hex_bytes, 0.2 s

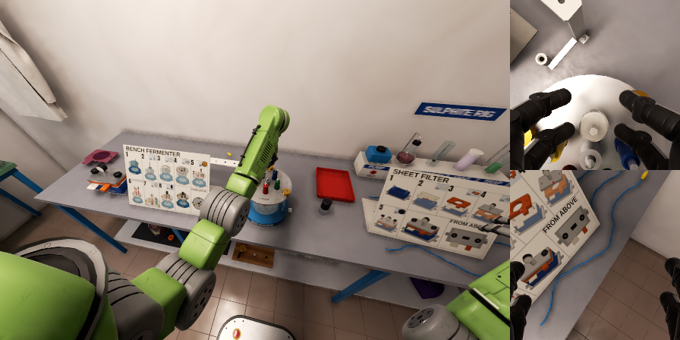R 679 453 172, 53 82 22, 39 0 -92, 126, tips 18 -74 147, 18 74 147, -18 74 147, -18 -74 147. L 25 517 556, -13 96 24, 88 0 48, 44, tips 18 30 147, 18 -30 147, -18 -27 147, -18 28 147. Base. Camera 1572, 0 70 71, 100 0 0

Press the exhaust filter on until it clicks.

8008008008008008000008008008008008008008008008008008008007E27FA876800800800A69800800800800800800800800800800800800800800800
